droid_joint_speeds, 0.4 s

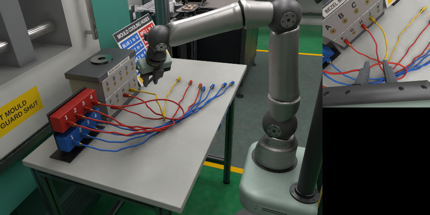R joints 15 0 37 102 -29 66 73, 494 78 184, 38 -33 -86, -66 -75 -1, 29. Torso joints 347. Base. Camera 47 943 664, 37 -77 -52, -92 -39 -8

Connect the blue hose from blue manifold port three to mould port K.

[0.23, -0.36, -0.33, 0.33, 0.19, -0.03, -0.05, 0.74, 0.000, 0.000, 0.000, 0.000]
